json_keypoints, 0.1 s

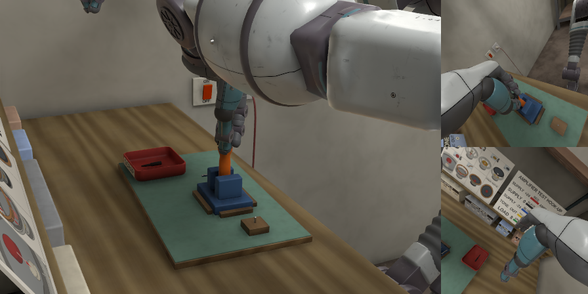R 535 -449 316, 0 0 -100, 100 0 0, 119, tips 21 -14 152, 30 130 154, 6 130 155. L 488 -201 125, 0 -1 -100, 69 72 0, 12, tips 23 -42 153, 34 -72 155, 8 -76 154. Camera 963 510 451, -51 -78 -37, -84 54 2
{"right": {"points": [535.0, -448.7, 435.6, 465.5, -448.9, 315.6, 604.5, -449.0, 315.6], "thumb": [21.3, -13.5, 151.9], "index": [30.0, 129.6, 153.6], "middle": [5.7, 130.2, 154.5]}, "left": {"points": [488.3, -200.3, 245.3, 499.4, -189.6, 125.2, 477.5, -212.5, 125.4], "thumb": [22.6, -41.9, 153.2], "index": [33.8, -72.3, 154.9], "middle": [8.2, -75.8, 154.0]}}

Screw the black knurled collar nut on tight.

{"right": {"points": [535.0, -449.9, 435.0, 465.5, -449.9, 315.0, 604.5, -449.9, 315.0]}, "left": {"points": [489.7, -203.2, 245.3, 497.8, -197.9, 125.3, 480.2, -208.2, 125.3], "thumb": [22.6, -45.9, 152.2], "index": [33.8, -70.3, 153.9], "middle": [8.2, -73.8, 153.0]}}
